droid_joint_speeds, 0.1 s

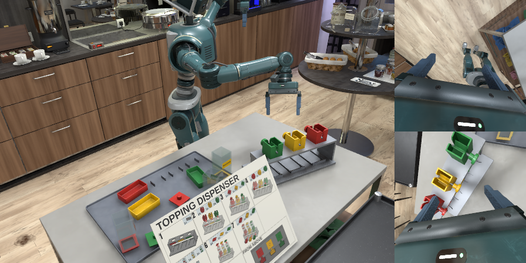R joints 88 64 -82 87 -115 104 123, 494 -485 233, 3 -41 -91, -97 22 -13, 108. L joints 157 64 -117 116 -50 110 -128, 301 292 430, 0 0 -100, 0 -100 0, 110. Torso joints 495. Base. Camera 387 -1670 831, -18 85 -50, 98 17 -6

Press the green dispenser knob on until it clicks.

[-0.14, 0.35, 0.19, -0.14, 0.28, -0.24, 0.50, 0.02, 0.00, 0.01, 0.00, 0.00, -0.01, 0.00, -0.01, 0.00, 0.000, 0.000, 0.000, 0.00]
